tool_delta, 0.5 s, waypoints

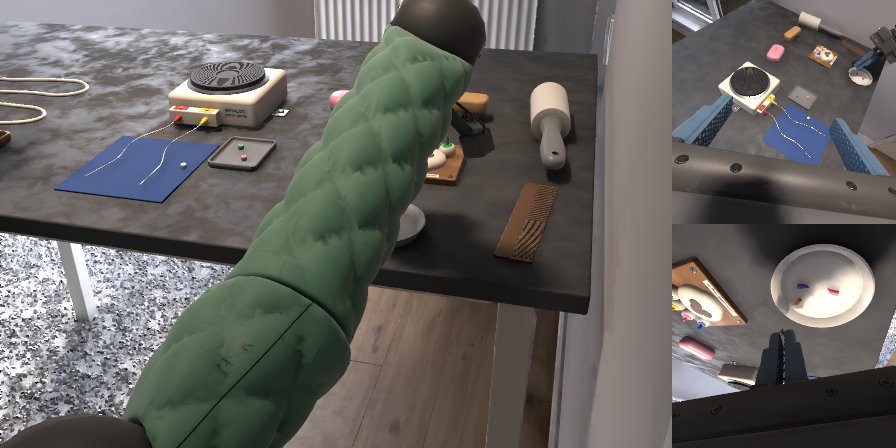R 28 385 775, -26 85 46, -41 34 -85, 4. L -373 174 973, 81 56 17, 15 8 -99, 110. Camera 444, -2 51 86, 100 4 0

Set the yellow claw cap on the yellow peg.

R501446509495541431498 L500500500500500500500
